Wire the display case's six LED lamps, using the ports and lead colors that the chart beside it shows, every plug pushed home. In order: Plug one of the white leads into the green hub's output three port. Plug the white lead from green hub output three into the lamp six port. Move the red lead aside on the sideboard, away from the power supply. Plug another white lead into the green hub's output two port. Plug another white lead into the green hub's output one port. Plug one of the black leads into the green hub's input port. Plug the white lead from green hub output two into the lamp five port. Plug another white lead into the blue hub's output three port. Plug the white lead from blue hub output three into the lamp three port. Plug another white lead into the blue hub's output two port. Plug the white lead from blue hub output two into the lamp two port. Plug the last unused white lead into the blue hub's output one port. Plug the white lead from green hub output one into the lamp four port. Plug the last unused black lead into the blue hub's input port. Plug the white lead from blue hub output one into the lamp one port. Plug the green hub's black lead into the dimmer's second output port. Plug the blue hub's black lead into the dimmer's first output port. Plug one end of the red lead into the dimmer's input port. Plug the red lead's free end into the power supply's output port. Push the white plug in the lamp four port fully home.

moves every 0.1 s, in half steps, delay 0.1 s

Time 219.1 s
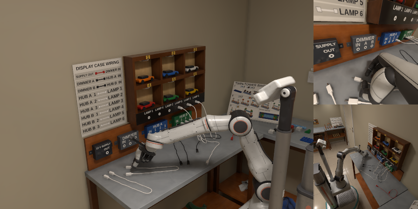C518 R456699596450587504509500600006t524547655i525586657m509561606r486557594l470556585e588618543

R472522503500498500500
R482520502
R492518502
R500512500
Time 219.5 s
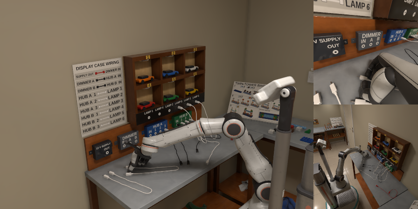C518 R451704596451587504508500600006t525547655i525586657m509561606r486557594l470556585e582621544

R502508500
hold
Ri499500500
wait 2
Rt499499501i499501501
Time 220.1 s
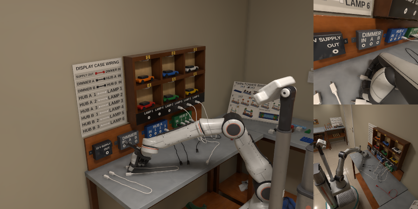C518 R451705596450587504508500600005t525547654i525586656m509561606r486557594l470556585e582621544

Rt499504501i500496501
R504504499
R504502499t500505500i501495500
Rt500504500i501495500
R502502500t499499499i500499499
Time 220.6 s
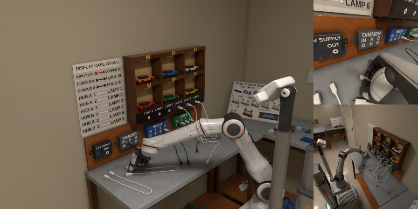C518 R451704596450587504508500600000t525551655i526582657m509561606r486557594l470556585e582620544

Rt500501499i500498499m500500498r500500498l501500498
R502500501t500503497i501496497m500500495r500500496l501500496
Rt500505498i501495498r500500496
Rt500504498i500496498m500500495r500500496l501501496
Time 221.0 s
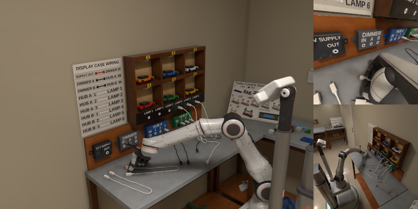C518 R451705596451587504508500600000t525551654i526581656m509562601r486557591l470556582e582621544

Rt500502500i500498499m500500495r500500496l501501496
Rt500501500r500500496
Ri500498500m500500496r500501496l500500497
Rm500501497l500501498
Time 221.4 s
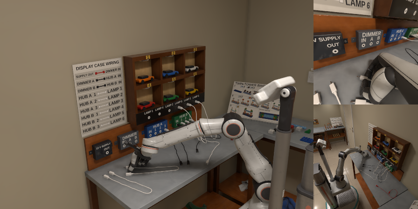C518 R451705596451587504508500600000t525551654i526581656m509562596r486557586l470557578e582621544

R502490500t500503499i500496499r499502498
R504466499t501506498i501494497m500501498r499502498l500501499
R516444506504504499500t501507497i501493496m500501497r499501497l500501498
R544438528509514496500m500501497r500501497l500501497
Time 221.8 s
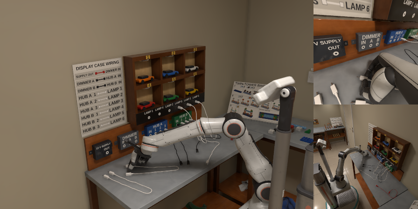C518 R453698597451587505509499600000t525551654i526580656m509563593r486559583l469558576e584619543

R569446547512522491500t501507497m500501497r500501497
R587458559516528488500t501509497i502492496r500502498l500501498
R592468564519532487500t501511496i502490495m500500498
R594478565523532486500t501512495i502488494r499502499
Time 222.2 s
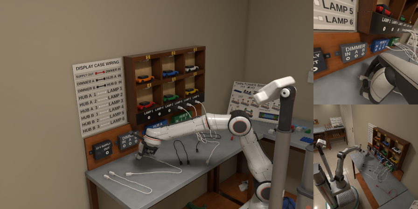C518 R470689610460589524528487595000t525552654i526581656m509564590r486560580l469560573e590617543

R593482566523532486500t502514494i502486493
R593484568526534487500t502515493i503485492
R592486570528534487500i503485491r500500499
R590488572527532485500
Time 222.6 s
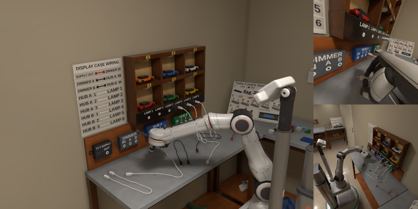C518 R491685626476585547547468582000t525552654i526580657m510564589r485561580l469560573e592616544

R587490577527532485500
R582492583530532486500
R572496589530532486500
R551500597527528485500
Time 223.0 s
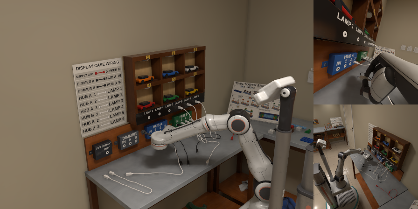C518 R509683645496575566559449562000t525552654i526580656m510564589r486561579l469560572e588618549

R524502595523522486500
R491502581517514492500
R472500561
R471498540
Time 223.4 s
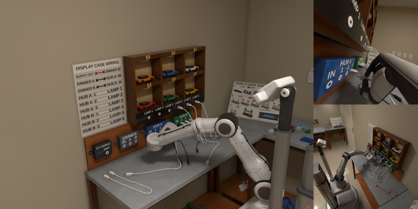C518 R509683663508568573562439549000t525552654i526580656m510564589r486561579l469560572e576627558

R477498522
R488498511
hold
Rt503514493i503486492
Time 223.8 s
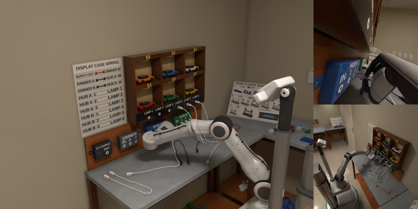C518 R506683666508567574562438549000t525552654i526580656m510564589r486561579l469560572e573630560

Rt502510495i502490494m500501499r500501499l500500499
R499498502t501506498i501494497
R494498510500504502500
R491500515500508502500l501500500
